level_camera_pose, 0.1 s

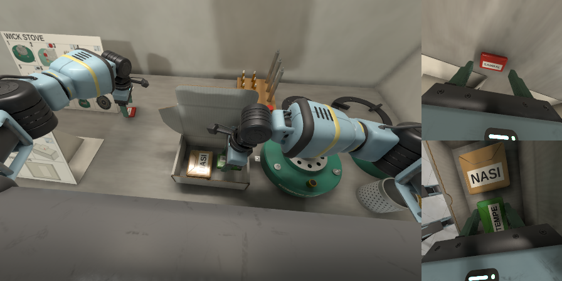R 49 468 214, -26 97 1, 10 2 100, 55. L -381 496 493, -26 96 -2, 9 1 -100, 79. Base. Head 5 58. Camera 534, 0 85 53, 100 0 0
R512617304474597501510502600055 L405624373474596498509501400079 B500500500 E500500

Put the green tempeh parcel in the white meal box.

R512625304474596502510501600051 L405627373474596498510501400076
